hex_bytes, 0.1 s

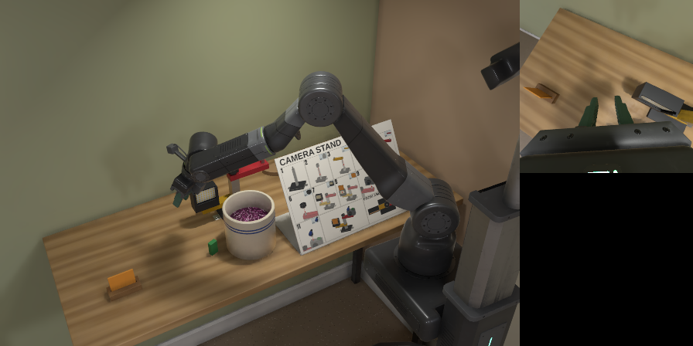R -283 1016 1257, -41 90 18, 49 4 87, 30. Base. Camera 1191, -3 60 80, 100 5 0

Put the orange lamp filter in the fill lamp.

81D75A83D856813745BAA800800800
